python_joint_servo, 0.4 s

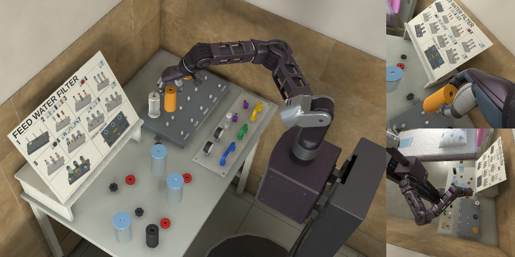R joints 89 50 -80 101 76 -65 25, 555 -147 264, 0 0 -100, 89 46 0, 34, tips 12 14 104, 20 61 105, 6 61 105, -8 35 47, -18 35 43. Torso joints 677. Base. Camera 5 758 1475, 27 -54 -80, -85 -52 7
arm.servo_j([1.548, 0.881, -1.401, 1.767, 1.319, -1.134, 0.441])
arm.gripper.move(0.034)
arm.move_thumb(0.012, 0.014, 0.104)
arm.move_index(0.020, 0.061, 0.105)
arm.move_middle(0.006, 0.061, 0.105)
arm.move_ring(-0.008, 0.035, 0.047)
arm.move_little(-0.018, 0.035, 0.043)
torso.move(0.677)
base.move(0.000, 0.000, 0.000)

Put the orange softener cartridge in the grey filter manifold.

arm.servo_j([1.548, 0.964, -1.372, 1.579, 1.288, -1.165, 0.444])
arm.gripper.move(0.020)
arm.move_thumb(0.014, 0.032, 0.101)
arm.move_index(0.019, 0.052, 0.104)
arm.move_middle(0.005, 0.052, 0.102)
arm.move_ring(-0.008, 0.035, 0.048)
